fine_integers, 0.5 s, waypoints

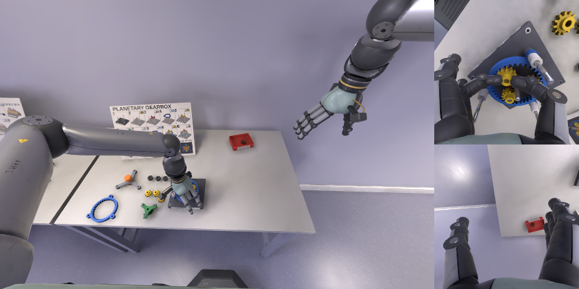R 528 -326 396, 0 0 -100, 0 100 0, 126, tips 0 -75 145, 23 74 147, 0 74 147, -23 74 147. L 462 155 56, -2 -1 -100, 71 71 -3, 11, tips 0 15 128, 23 -78 145, 0 -14 130, -23 -77 145. Base. Camera 136 1 743, 68 2 -73, 2 -100 0
52820,-32638,39621,-16,-31397,5,12610,0,-7532,14508,2303,7366,14673,0,7366,14673,-2303,7365,14673,46153,15519,5626,-11973,-28853,318,1068,0,1481,12806,2303,-7846,14477,0,-1356,13002,-2303,-7735,14507,0,0,0

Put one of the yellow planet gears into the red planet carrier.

52805,-32649,39624,-15,-31399,16,12610,0,-7528,14510,2303,7361,14675,0,7360,14675,-2303,7361,14675,46156,15553,4923,-11984,-28855,328,0,0,1078,12603,2303,-7746,14477,0,-488,12543,-2303,-7743,14501,12,-7,4
